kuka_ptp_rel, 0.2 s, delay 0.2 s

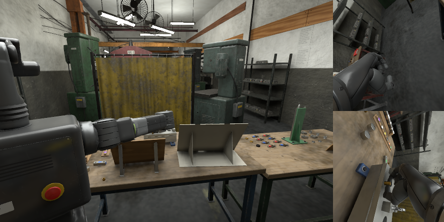R joints 72 75 -84 45 148 -51 -121, 508 -666 101, 49 -28 -83, 58 81 6, 4, tips 17 32 107, 18 57 108, 6 45 62, -10 43 56, -22 42 51. L joints 64 62 -45 135 56 -103 54, 400 270 228, 0 17 -99, -100 -1 0, 11, tips 18 -28 106, 18 -66 108, 6 -43 74, -10 -40 66, -22 -40 59. Torso joints 290. Base. Camera -534 -120 590, 81 -53 -26, -55 -84 -1

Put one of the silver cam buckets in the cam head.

R: PTP_REL {A1 5.87, A2 4.96, A3 -0.10, A4 11.52, A5 -10.93, A6 1.82, A7 14.61}
R: GRIP(12.8)
R: SET_thumb({thumb_x 0.0, thumb_y -0.1, thumb_z -0.9})
R: SET_index({index_x -0.5, index_y 3.4, index_z 0.1})
R: SET_middle({middle_x 0.0, middle_y -1.4, middle_z 6.5})
R: SET_ring({ring_x 0.1, ring_y -2.3, ring_z 3.8})
R: SET_little({little_x 0.0, little_y -1.7, little_z 3.4})
